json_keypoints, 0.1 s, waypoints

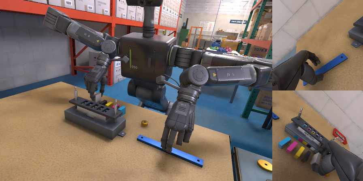R 388 -79 863, 0 0 -100, 100 0 0, 20, tips 15 23 124, 15 72 125, 7 44 70, -10 40 61, -21 39 56. L 479 283 835, 0 0 -100, -100 2 0, 33, tips 15 -23 124, 23 -71 125, 6 -71 125, -10 -40 66, -22 -39 60. Base. Camera 884 333 1161, -84 -38 -38, -44 89 9
{"right": {"points": [387.8, -78.7, 982.5, 367.7, -79.0, 862.5, 408.0, -79.0, 862.5], "thumb": [15.2, 22.6, 124.3], "index": [14.9, 72.3, 125.0], "middle": [6.6, 43.5, 69.5], "ring": [-9.7, 40.3, 61.3], "little": [-20.6, 39.4, 55.6]}, "left": {"points": [478.4, 283.4, 955.4, 452.0, 283.8, 835.3, 505.2, 283.0, 835.4], "thumb": [14.8, -22.7, 124.4], "index": [23.4, -70.9, 125.2], "middle": [6.4, -70.9, 125.0], "ring": [-10.0, -40.3, 66.0], "little": [-21.6, -39.1, 59.5]}, "base": [0.0, 0.0, 0.000]}

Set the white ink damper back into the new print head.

{"right": {"points": [392.1, -66.1, 1017.5, 379.0, -66.0, 897.5, 405.5, -66.4, 897.5], "thumb": [16.2, 36.4, 121.5], "index": [16.4, 59.3, 122.3], "middle": [6.6, 43.5, 67.6], "ring": [-9.7, 40.4, 59.6], "little": [-20.4, 39.3, 54.4]}, "left": {"points": [477.8, 283.0, 954.7, 452.3, 284.2, 834.6, 504.8, 283.5, 834.9], "thumb": [14.6, -23.3, 124.7], "index": [23.5, -71.1, 125.2], "middle": [6.1, -71.4, 125.5], "ring": [-10.1, -40.3, 66.1], "little": [-21.4, -39.2, 59.6]}, "base": [0.4, 0.2, 0.000]}
